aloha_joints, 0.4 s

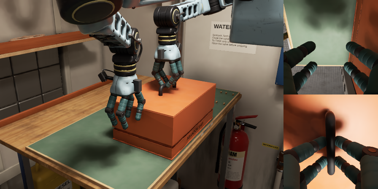R joints 74 24 -95 111 -106 84 88, 347 -17 1091, -5 1 -100, -100 0 5, 7, tips 18 -12 130, 19 12 131, -19 12 131, -19 -11 131. L joints 83 63 -114 126 -112 68 -21, 347 220 1048, 0 0 -100, 1 -100 0, 44, tips 19 30 131, 19 -30 131, -19 -30 131, -19 30 131. Torso joints 938. Base. Camera -77 761 1382, 53 -77 -36, -83 -56 -1
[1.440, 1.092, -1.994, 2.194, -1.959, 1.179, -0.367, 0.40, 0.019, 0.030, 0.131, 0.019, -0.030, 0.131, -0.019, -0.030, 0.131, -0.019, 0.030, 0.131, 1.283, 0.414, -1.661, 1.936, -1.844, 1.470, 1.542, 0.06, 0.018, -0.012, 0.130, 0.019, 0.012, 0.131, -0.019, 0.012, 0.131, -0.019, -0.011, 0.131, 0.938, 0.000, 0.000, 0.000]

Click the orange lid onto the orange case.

[1.440, 1.092, -1.994, 2.193, -1.959, 1.179, -0.367, 0.40, 0.019, 0.030, 0.131, 0.019, -0.031, 0.131, -0.019, -0.031, 0.131, -0.019, 0.031, 0.131, 1.283, 0.403, -1.681, 1.939, -1.878, 1.475, 1.564, 0.00, 0.018, 0.011, 0.118, 0.019, -0.025, 0.104, -0.019, -0.025, 0.104, -0.019, 0.026, 0.105, 0.938, 0.000, 0.000, 0.000]
